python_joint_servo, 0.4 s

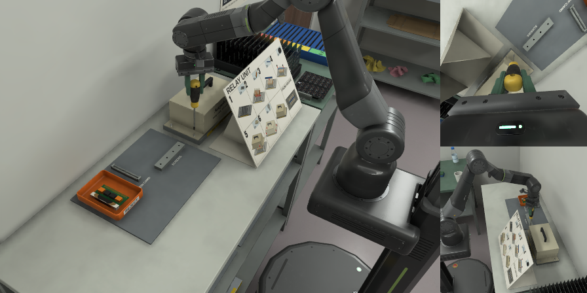R joints -9 43 71 0 67 -128, 630 24 223, 0 0 -100, 68 73 -1, 31. Torso joints 527. Base. Camera 74 901 934, 34 -66 -68, -87 -50 5
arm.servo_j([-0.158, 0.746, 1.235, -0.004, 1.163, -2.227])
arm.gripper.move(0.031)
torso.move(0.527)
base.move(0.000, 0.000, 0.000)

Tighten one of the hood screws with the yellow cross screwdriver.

arm.servo_j([-0.152, 0.766, 1.237, 0.000, 1.144, -2.673])
arm.gripper.move(0.022)
